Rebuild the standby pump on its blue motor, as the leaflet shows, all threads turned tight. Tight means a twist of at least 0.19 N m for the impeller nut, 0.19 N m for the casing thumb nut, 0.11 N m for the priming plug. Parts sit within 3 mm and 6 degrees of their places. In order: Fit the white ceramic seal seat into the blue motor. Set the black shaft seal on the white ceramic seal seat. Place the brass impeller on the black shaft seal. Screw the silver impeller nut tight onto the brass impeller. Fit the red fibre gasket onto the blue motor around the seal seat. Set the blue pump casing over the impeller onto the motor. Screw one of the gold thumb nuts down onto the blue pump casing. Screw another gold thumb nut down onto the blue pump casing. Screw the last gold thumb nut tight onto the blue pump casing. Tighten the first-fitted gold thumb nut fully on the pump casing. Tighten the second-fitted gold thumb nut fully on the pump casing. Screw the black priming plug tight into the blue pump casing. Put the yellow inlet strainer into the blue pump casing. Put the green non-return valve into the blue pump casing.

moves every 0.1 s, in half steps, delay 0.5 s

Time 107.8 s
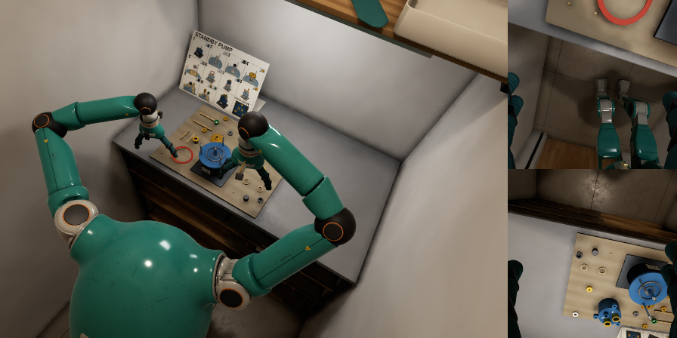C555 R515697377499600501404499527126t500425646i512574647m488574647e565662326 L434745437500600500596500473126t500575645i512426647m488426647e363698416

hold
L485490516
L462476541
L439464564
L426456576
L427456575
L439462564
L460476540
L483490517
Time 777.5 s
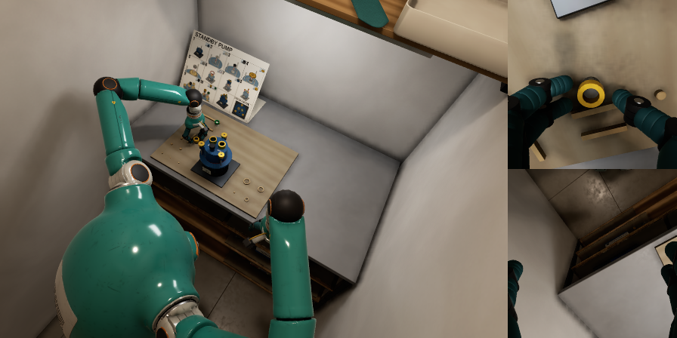C555 R532697323500600501451499587126t500425646i512574647m488574647e531662252 L465777479500600499422500437036t500527645i512474647m488474647e398694456

Lt500496500i500506500m500506500
Lt500496500i500506500m500506500
Lt500496501i500506500m500506500
Lt500496501i500506500m500506500
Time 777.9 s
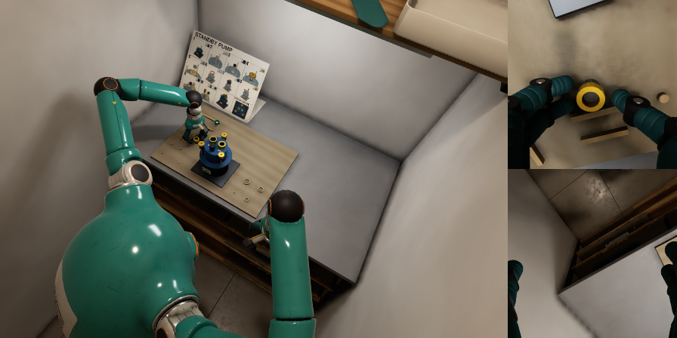C555 R532697323500600501451499587126t500425646i512574647m488574647e531662252 L465777479500600499422500437030t500524645i512477647m488477647e398694456

Lt500501500i500503500m500501500
Lt500495498i500504498m500504498
Lt500489496i500507497m500507497
L500500500t500485494i500509496m500510496
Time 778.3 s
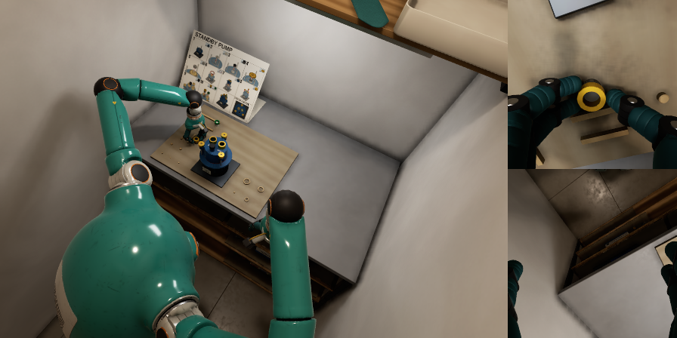C555 R532697323500600501451499587126t500425646i512574647m488574647e531662252 L465777479500600499422500437020t500520645i512484647m488483647e398694456

L500492500
L500482500i500510496m500511496
L500472500
L500466500
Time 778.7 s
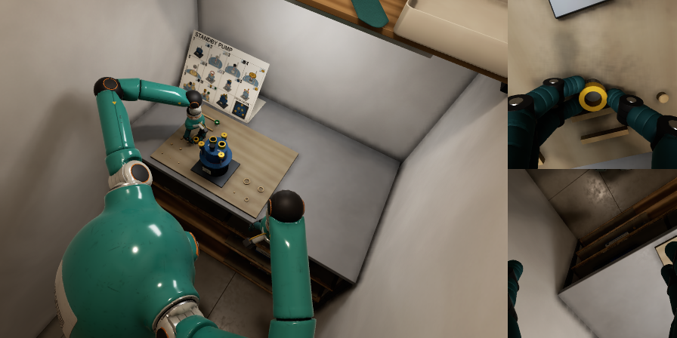C555 R532697323500600501451499587126t500425646i512574647m488574647e531662252 L465777479500600499422500437017t500520646i512486647m488485647e398694456

L500476500
hold
hold
L500500500
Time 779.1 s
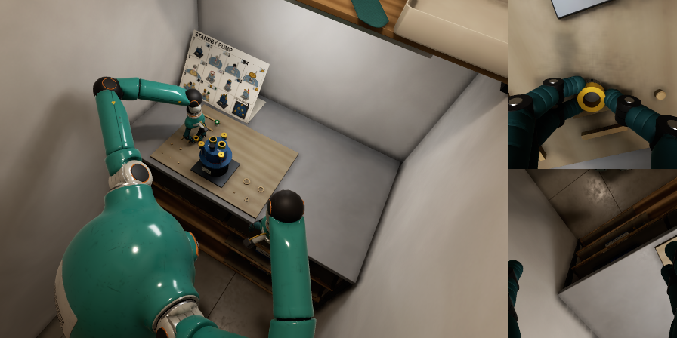C555 R532697323500600501451499587126t500425646i512574647m488574647e531662252 L465774479500600500422500437016t500518645i512486647m488485647e397693455

L503494497
L511470483
L522442469500498500500
L531418455500494500500
L537404448500494500500
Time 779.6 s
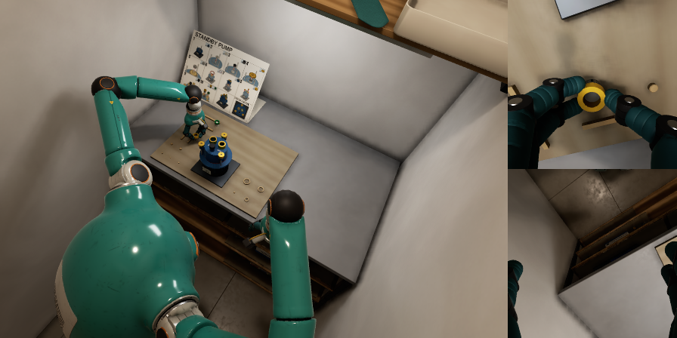C555 R532697323500600501451499587126t500425646i512574647m488574647e531662252 L465771479500600499422500437016t500518645i512486647m488485647e397692455

L539398444500494500500
L541398446499494502500
L541398446499494502500e551510520
L541408443500494500500e561506520
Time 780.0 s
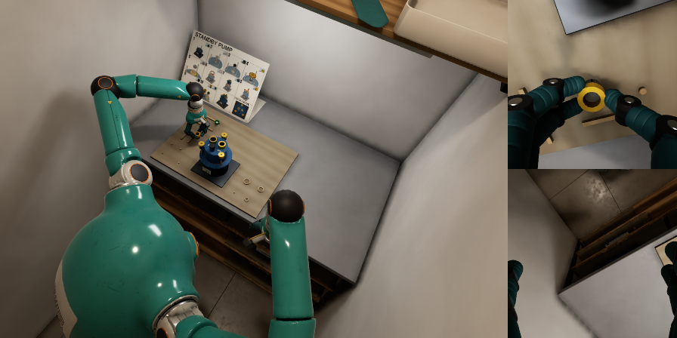C555 R532697323500600501451499587126t500425646i512574647m488574647e531662252 L470760473501600500424500435016t500518645i512486647m488485647e397691455

L546442437500494500500e565506519
L543492440499494502500
L526514464
hold
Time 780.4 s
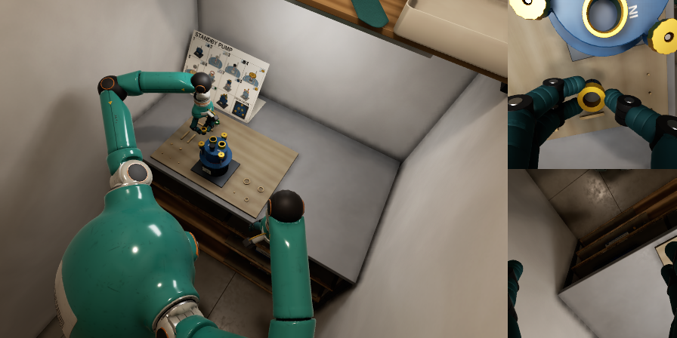C555 R532697323500600501451499587126t500425646i512574647m488574647e531662252 L478738462501600499427500432016t500518645i512486647m488485647e404693458

L500502500500500500500
hold
hold
L503506503
